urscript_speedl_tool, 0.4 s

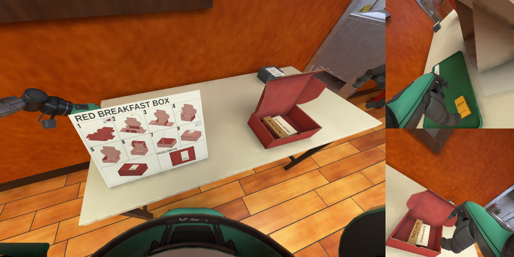R 467 215 287, -2 95 31, -10 -31 95, 32, tips 15 15 125, 15 79 125, 6 44 74, -10 40 66, -22 39 60. L -413 460 374, -3 100 5, -83 1 -56, 45, tips 15 -6 124, 15 -88 125, 6 -44 74, -10 -40 66, -21 -39 59. Base. Head 0 48. Camera 1346, 0 79 61, 100 0 0

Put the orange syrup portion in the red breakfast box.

speedl(in_tool([0.000, 0.000, 0.000, 0.00, 0.00, 0.00]), a=5) # right
rq_move(171) # right
set_thumb([0.000, 0.000, 0.000]) # right
set_index([0.000, 0.000, 0.000]) # right
set_middle([0.000, 0.000, 0.000]) # right
set_ring([0.000, 0.000, 0.000]) # right
set_little([0.000, 0.000, 0.000]) # right
speedl(in_tool([-0.006, 0.005, 0.048, 0.00, 0.00, 0.02]), a=5) # left
rq_move(132) # left
set_thumb([0.002, 0.003, 0.000]) # left
set_index([0.000, 0.000, 0.000]) # left
set_middle([0.000, 0.000, 0.000]) # left
set_ring([0.000, 0.000, 0.000]) # left
set_little([0.000, 0.000, 0.000]) # left
set_base([0.000, 0.000, 0.000])
set_head([0.00, 0.00])
